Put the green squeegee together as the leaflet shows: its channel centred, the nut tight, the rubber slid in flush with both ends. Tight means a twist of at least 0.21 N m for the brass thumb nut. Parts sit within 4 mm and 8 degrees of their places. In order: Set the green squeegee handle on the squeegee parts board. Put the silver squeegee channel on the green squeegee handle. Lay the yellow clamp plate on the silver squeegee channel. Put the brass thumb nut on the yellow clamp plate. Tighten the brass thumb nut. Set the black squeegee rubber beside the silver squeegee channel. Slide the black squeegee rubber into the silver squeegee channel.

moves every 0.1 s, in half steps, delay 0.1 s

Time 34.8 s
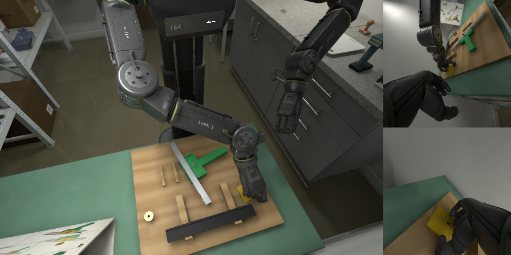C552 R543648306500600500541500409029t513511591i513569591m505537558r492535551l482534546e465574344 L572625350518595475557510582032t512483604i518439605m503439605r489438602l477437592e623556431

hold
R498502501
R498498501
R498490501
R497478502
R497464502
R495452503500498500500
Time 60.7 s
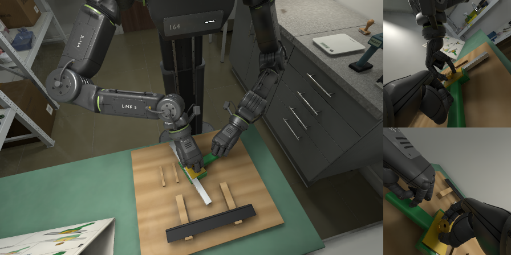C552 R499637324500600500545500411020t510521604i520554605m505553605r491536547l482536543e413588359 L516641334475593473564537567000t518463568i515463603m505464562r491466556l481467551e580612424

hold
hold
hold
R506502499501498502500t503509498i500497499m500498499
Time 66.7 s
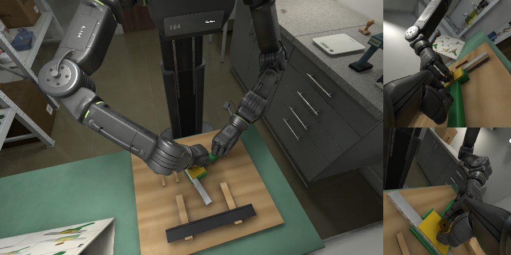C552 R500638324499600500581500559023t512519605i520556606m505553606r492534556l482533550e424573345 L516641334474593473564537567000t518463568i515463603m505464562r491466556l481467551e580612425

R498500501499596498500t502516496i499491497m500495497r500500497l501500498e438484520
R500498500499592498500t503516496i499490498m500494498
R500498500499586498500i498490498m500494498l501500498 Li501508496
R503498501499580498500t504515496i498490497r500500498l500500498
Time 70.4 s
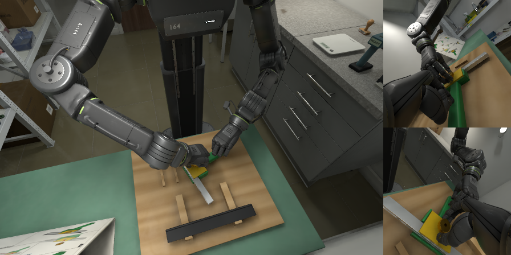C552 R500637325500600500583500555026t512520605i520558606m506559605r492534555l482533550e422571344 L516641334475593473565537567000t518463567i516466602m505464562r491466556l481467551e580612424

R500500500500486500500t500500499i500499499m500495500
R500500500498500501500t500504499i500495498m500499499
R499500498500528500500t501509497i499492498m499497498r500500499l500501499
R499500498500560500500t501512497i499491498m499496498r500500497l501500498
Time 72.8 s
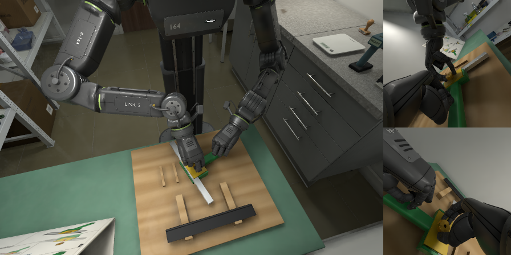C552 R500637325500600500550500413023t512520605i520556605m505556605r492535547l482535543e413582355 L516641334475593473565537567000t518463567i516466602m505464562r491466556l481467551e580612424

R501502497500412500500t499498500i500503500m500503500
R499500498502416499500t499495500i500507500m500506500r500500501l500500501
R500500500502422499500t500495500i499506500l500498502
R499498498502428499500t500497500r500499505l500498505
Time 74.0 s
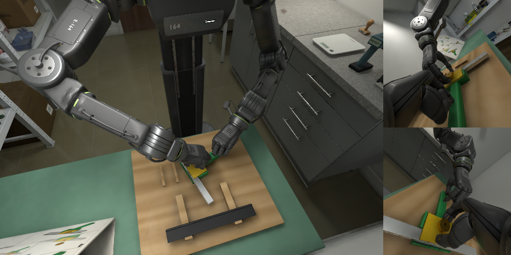C552 R499638325499600500595501531034t513516605i520563605m505562605r492534554l482533549e417568345 L516641334475593473565537567000t518463567i516467601m505464562r491466556l481467551e580612424

R503500501500436500500t500505500i500494500m500494500e548502484
Rt500505500i500494500m500494500
R501500497500486500500t499500500i500494500m500495500
R499500498500500500500t499505499i500498499m500498499
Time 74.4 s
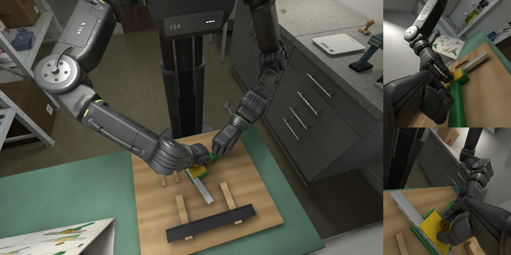C552 R500637325500600500575500566023t513521605i520557606m505556606r492534556l482533550e425569343 L516641334475593473565537567000t518463567i516467601m505464562r491466556l481467551e580612424

R499500498500528500500t500511497i499496498m500497498r500500498l500500499
R499502498498560501500t500517495i499493498m500494497l501500498 Li501503499
R500500500498582501500i499492498m500493497r500500497
R500500500500590500500t501516496i499491498m500492497l501501498e444480516
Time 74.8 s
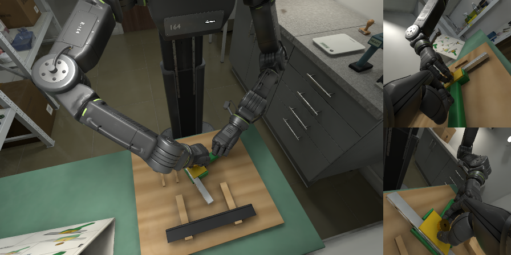C552 R500638325500600500583500556021t513522605i520557605m505556605r492534554l482533549e422569344 L516640334475593473565537567000t518463567i516466602m505464562r491466556l481467551e580612424

R502500499500584500500r500500498l501500498 Li499501499
R502500499499576498500t502515496r500500498l500500498 Li499502499
R502500499499568498500 Li499500499
R502500499501566497500r500500498l500500498 Li499500500
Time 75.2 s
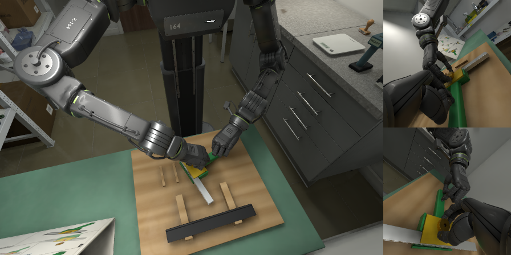C552 R500638325499600500600501509020t512522605i521556605m505555605r492534552l483533546e414565346 L516640334475593473565537567000t518463567i516467602m505464562r491466556l481467551e580612424

R502500499502564499500
R502500499502564499500t503516495r500500498l500501498 Li500501500
R502500499500568500500
R502500499500574500500r500501498
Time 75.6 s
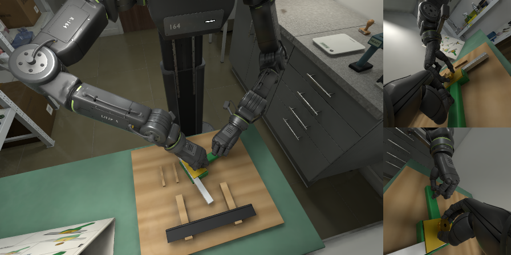C552 R500638325499600500596501471020t512522605i521556605m505555605r492534550l482533544e411566348 L516640334475593473565537567000t518463567i516467602m505464562r491466556l481467551e580612424

R502500499498582501500
R502500499497590499500
R502500499497594499500e528554512 Li499500500
R503500498499590498500t504516495r499501499l500501499
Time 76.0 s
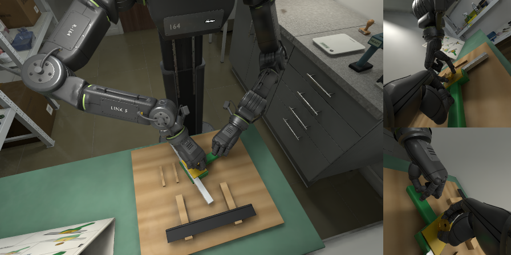C552 R499638325499600501573501431020t512522605i521555605m505555605r492535548l482534544e411575352 L516640334475593474565537567000t518463567i516467602m505464562r491466556l481467551e580612425

R503500498500564500500 Li499499500
Li499499500
R501500497 Li499498501
Li498497501
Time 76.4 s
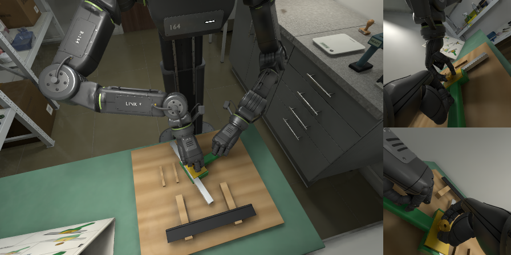C552 R500637325501600500539500408021t512522605i521555605m505555605r491536547l482535543e415581353 L516640334475593473565537567000t518463567i516466602m505464562r491466556l481467551e580612424

hold
Rt503513497i498494498m500496498
R503500498498498501500t501504499i499498499m500498499 Li498496501
R503502498498492501500t500499500i500501500m500501500
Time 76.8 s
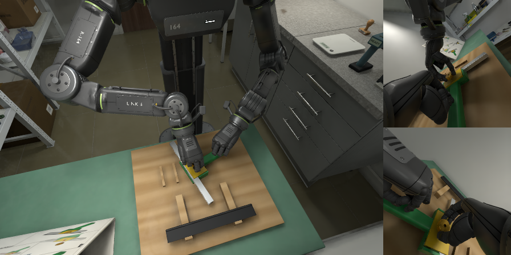C552 R499637325500600500538500408021t513522605i521555605m505555605r491536547l482535543e415581353 L516641335475593473565537567000t518463567i516466602m505464562r491466556l481467551e580612425

R503502498501464502500t500499500m500501500 Li498497501
R502502499501436502500t500499500i501502500m500502500 Li498496502
R501502497501416502500t501499500i500503500m500503500 Li498498502
R499500498502410499500t500495500i500507500m500506500r500499501l500499501e473442485
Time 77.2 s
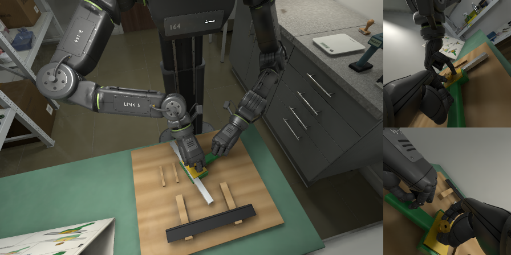C552 R500638325499600500554500416025t513519605i521556605m505557605r491536547l482535543e414579352 L516641335475593473565537567000t518463567i516465601m505464562r491466556l481467551e580612425

R499500498502412499500t500495499m500506500r500499504 Li499499501
R498500497502418499500t500497500i499504500r500499503l500498504 Li499499500
R500500496502426499500r500499506l500499503 Li498496501
R500500496502434499500t500501500l501499505
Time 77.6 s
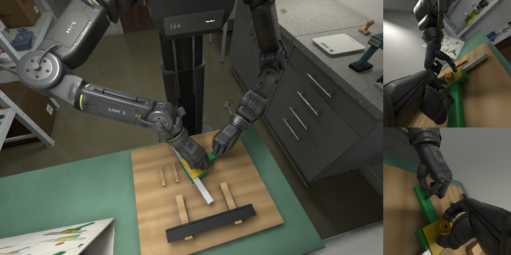C552 R500638325499600500589501454036t513514604i521563605m505563605r491535550l481534544e410570349 L516641335475593473565537567000t518463568i516466602m505464562r491466556l481467551e580612425

R500500496502440499500 Li497495502
R500500496502442499500r500500502l501500503
R500500496502440499500 Li498495502
R501500497502438499500
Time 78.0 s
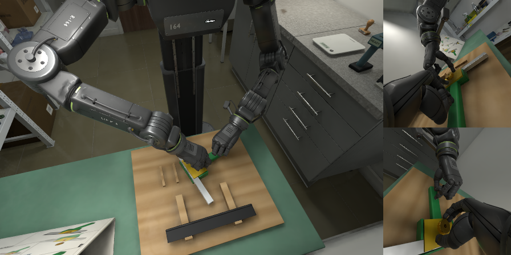C552 R500638325499600500599501490035t513515604i520563605m505563605r491534555l482533549e413563346 L516640335475593473565537567000t518463567i516466602m505464562r491466556l481467551e580612425

R502502499502428499500
R502502499502420499500t500503500i500497500m500497500
R502500499502412499500t500505500i500495500m500495500e554520485
R502500499500412500500i500495500
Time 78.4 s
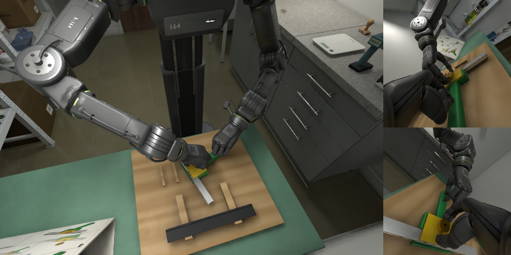C552 R500638325499600500595501530034t513516604i520563605m505563605r491534555l482533550e418566344 L516641335475593473565537567000t518463567i516466602m505464562r491466556l481467551e580612425

R502500499500436500500t500504500i500495500m500495500
R502500499500464500500t500504500i500495500m500495500 Li498496501
Rt500499500i500495500m500495500
R499502498500500500500i500499500m500495500 Li498497501
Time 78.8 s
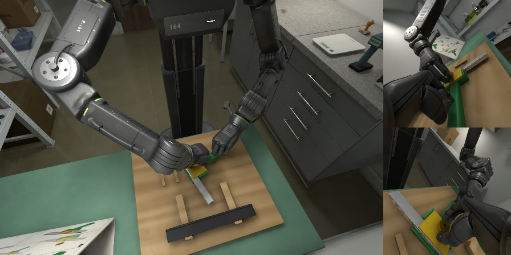C552 R500637325500600500575500566024t513520605i520557606m505556605r491534555l482533550e425568342 L516641335475593473565537567000t518463567i516465602m505464562r491466556l481467551e580612425

R501502497498530501500t500504499i500497499m500499499 Li497495502
R498502497498562501500t500511498i499495498m500497498r500500499l500500499e457486509 Li499499501
R498502497500584500500t501516496i499492498m500494497r500500497l500500498 Li498496502
R498502497500590500500t502516496i499492498m500493497 Li499500501
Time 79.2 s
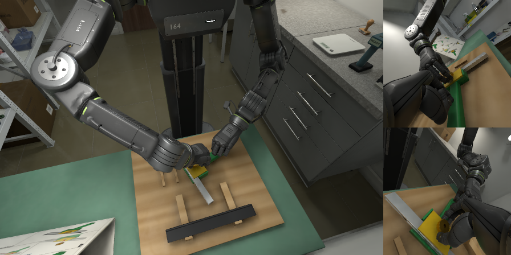C552 R500638325499600499583501555023t512520604i520555605m505555605r491534555l482533550e423567343 L516641335475593473565537567000t518463567i515465601m505464562r491466556l481467551e580612425

R499502498500584500500l501500498 Li498498501
R500500500499574498500m499492497r500500498l501501498 Li499499501
R500500500499566498500r500500498e480476502 Li500501500
R500500500501562497500r500500498l500500498
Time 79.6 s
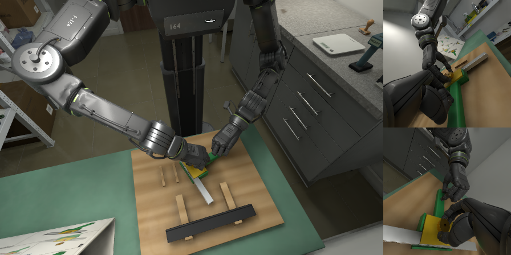C552 R500638324498600499600502508021t512522604i521556605m506555605r491534552l482533547e415563344 L516641335475593473565537567000t518463567i516465601m505464562r491466556l481467551e580612425

R500500500501560497500 Li500502499
R503500501502560499500i498491498m500493498r500500498l500500498 Li500502499
R503502501500566500500
R502500499498574501500
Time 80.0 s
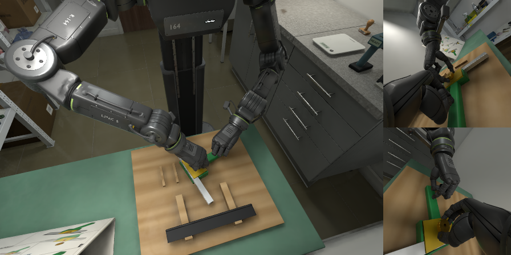C552 R500638325499600500596501472021t512522604i520555605m505555605r492534550l482533545e412563346 L516641334475593473565537567000t518463567i516467601m505464562r491466556l481467551e580612424

R502500499497584499500t504514496r500501498l500501499
R502500499497592499500 Li500502499
R502500499497596499500e526558513
R502500499497592499500
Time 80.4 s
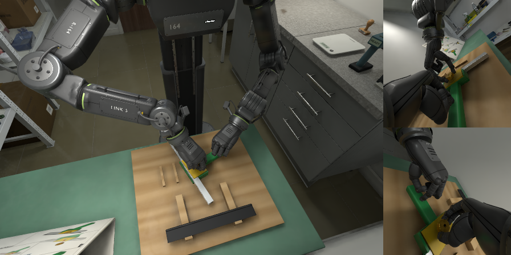C552 R500638325499600500573501432021t512521604i520555606m505554605r492534548l482534544e411572350 L516641334475593473565537567000t518463567i516467601m505464562r491466556l481467551e580612424

R503500501497568499500
R503502501500534500500t503512497i499494498m500496498r500501500
R502502499501484502500t501504499i500498499m500499499
R503502501501442502500t500499500i500501500m500501500r500499500 Li501503499
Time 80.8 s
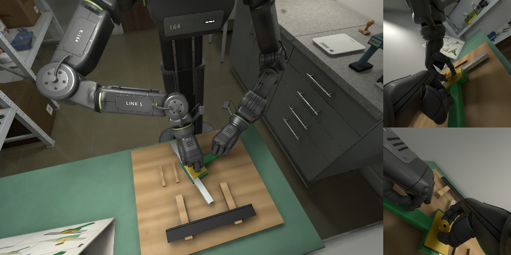C552 R500638325500600500539499408021t512521604i520555606m505554605r492535548l482535543e416579351 L516641334475593473565537567000t518463567i516467601m505464562r491466556l481467551e579612424

R502500499501416502500i500502500m500501500r500499500e467450491
R502500499500408500500t500498500i500502500m500502500
R502500499502408499500t500498500i500502500m500502500
R500500500502414499500t500495500i500507500m500507500r500500501l500500501
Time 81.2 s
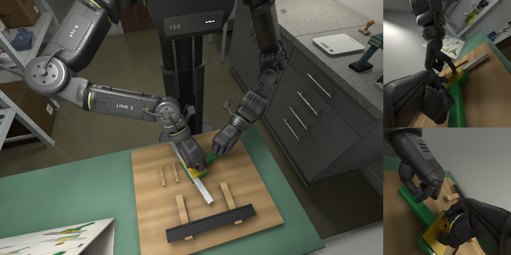C552 R500638325499600500572501430025t513519604i520557606m505556605r492534548l482535543e412573350 L516640334475593473565537567000t518463567i516467601m505464562r491466556l481467551e580612424

R501498497502424499500t500495500m500507500l500499503 Li501505498
R501498497502432499500t500498500r500500504 Li500504498
R501498497502438499500i500501500l501498503 Li500503498
R501500497500440500500t500501500l501499503 Li501503498
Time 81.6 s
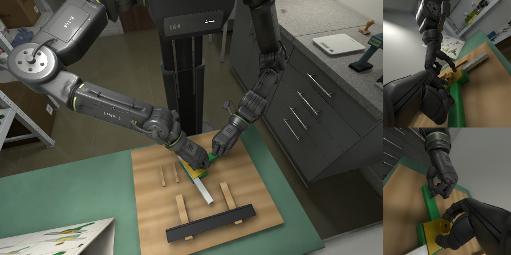C552 R500638325499600500596501471036t512514604i520563606m505563605r492534549l482534546e412563346 L516641334475593474565536567000t518464568i516467602m505464562r491466556l481467551e580612425

R500500496500440500500r500500502l501499502 Li499502499
R499500498500436500500 Li498501499
R501500497502428499500r500500502l500500501
R503500498502418499500t500503500i500496500m501498500r500500503l500500502 Li499500499
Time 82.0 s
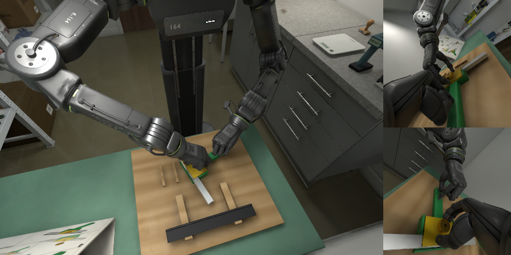C552 R500638325499600499600501507036t513515604i520563606m505563605r492534553l482532548e415560344 L516641335475593474565537567000t518465568i516466602m505464562r491466556l481467551e580612425

R503500498502410499500t500505500i500494500m501495500e552522486 Li499500500
R502500499502410499500i500494500 Li498499500
R502500499502434499500t500504500i500494500m500495500 Li498498500
Rt500504500i500494500m500495500
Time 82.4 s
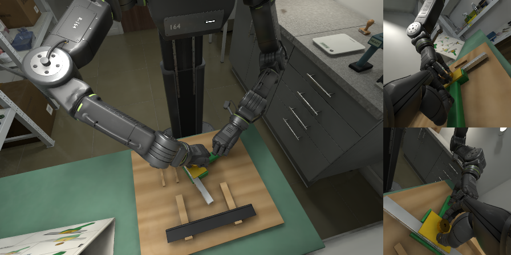C552 R500638325499600499584501554027t513519604i520558606m506560605r492534556l482532550e423565342 L516641335475593474565537567000t518465568i515466602m505464562r491466556l481467551e580612425

R499502498501486502500t500501500i500499499m500495500 Li498497501
R499502498501500502500t500499500m500495500 Li497497501
R499502498498530501500t500502500i499497499m499500500 Li497496501
R499502498498562501500t500508498i499493499m500498499r500500499l500501499 Li497496501
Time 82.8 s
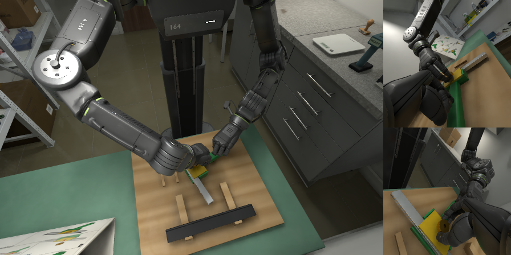C552 R500638325499600500574500567024t513519605i520556605m506555605r492534556l482532550e427566341 L516641335475593474565537567000t518465568i515466602m505464562r491466556l481467551e580612425

R498502497500584500500t501513497i499492499m500496498r500500497l500500498e443480514 Li497495501
R498502497499590498500t502514497m500495498l501500498 Li496495502
R498502497499584498500t503514497i499491498m499494498l501500498 Li496494502
R499500498499574498500t503515496i498490497m499493497r500500498l501500498e475460501 Li496493502
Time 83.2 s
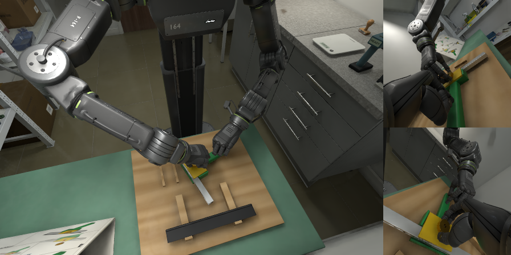C552 R500638325498600499595502531021t512521604i520555606m506555605r492534553l482533549e419563343 L516641335475593473565537567000t518465568i515465603m505464562r491466556l481467551e580612425

R501500497501566497500r500500498l500500498 Li495492502
R502502499501562497500r500500498l500500498
R500502500502560499500m500494498r500500498l500500498 Li495491503
R500502500502560499500 Li494490503
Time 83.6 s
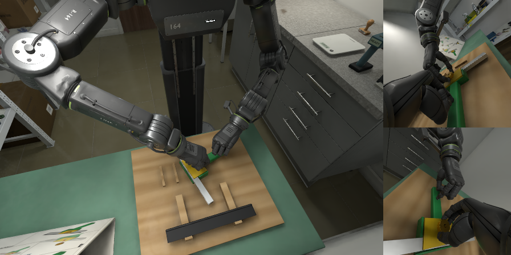C552 R500638325499600499599501490021t512521604i520555606m505554605r492534551l482533546e415557343 L516641335475593473565537567000t518463568i515464603m505464562r491466556l481467551e580612425

R501500497500566500500r500500498l500501498
R501500497499574498500 Li494489503
R501500497497584499500
R501500497497592499500t505515496r500501499l500501499
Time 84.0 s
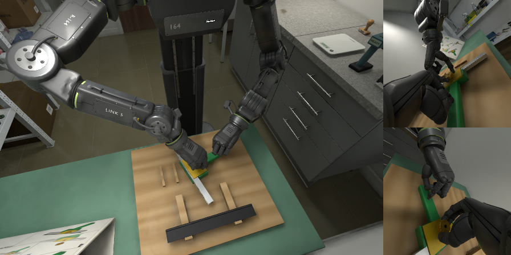C552 R500638325499600500589501453021t511521604i520554605m505554605r492534549l482534544e412564346 L516641335475593474565537567000t518463568i515464603m505464562r491466556l481467551e580612425

R501500497497596499500e528560512
R501500497499592498500 Li494489503
R501500497499566498500t505515496r499501499l500501499 Li494488503
R502500499500536500500 Li494487503
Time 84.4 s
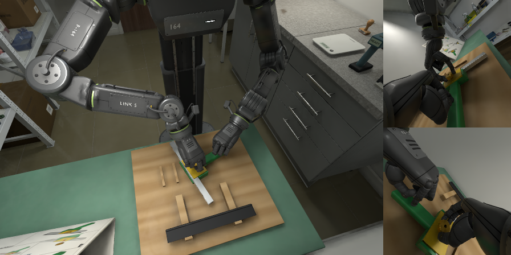C552 R500638325500600500552500414021t511521604i520554605m505554605r492535548l482534543e414574349 L516641335475593474565537567000t518463568i515464603m505464562r491466556l481467551e580612425

Li493486503
hold
hold
Li493487502
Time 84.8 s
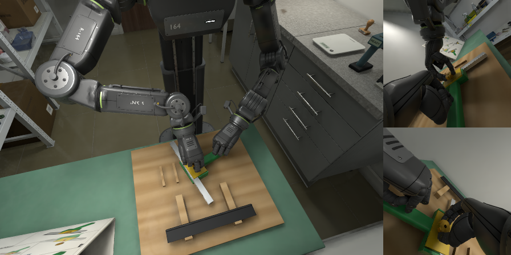C552 R500638325500600499538499407021t511521604i520554605m505554605r491535547l482535543e417577350 L517641335475593473565537567000t518463568i515462604m505464562r491466556l481467551e580612425

Re498528517
Re496556537 Li493486502
Re496576553
Rt506515496r500501500e501582562
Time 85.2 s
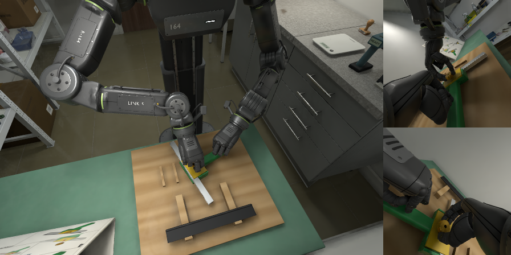C552 R500638325500600500538500407021t511521604i520554605m505555605r491535547l482535543e416581352 L517641335475593473565537567000t518463568i515462604m505464562r491466556l481467551e580612425

Re507584568 Li493486502
Re517584573 Li493485502
R502502499e524584578
Re533582582
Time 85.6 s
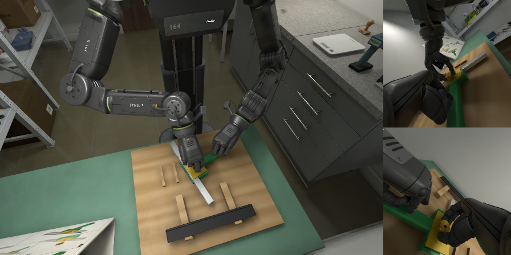C552 R500637325500600500538500407021t512521604i520554605m505554605r491536547l482535542e417594363 L517641335475593473565537567000t518463567i514458605m505464562r491466556l481467551e580612425

R500502500e537570576
Re527546551
Li494490501
Li494491501
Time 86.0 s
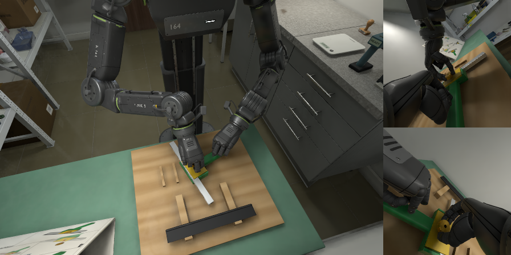C552 R500638324500600499538499407021t512521604i520554605m505554605r491536547l482535542e422606375 L517641335474593473565537567000t518463567i514456606m505464562r491466556l481467551e580612425

Li494492501
Li495493501
Rt505513497 Li495494501
R500502500503498501500t502506499i499496499m500497499
R500504500504494500500t500499500i500501500m500501500 Li495495501
R500504500504472500500t500499500i500501500
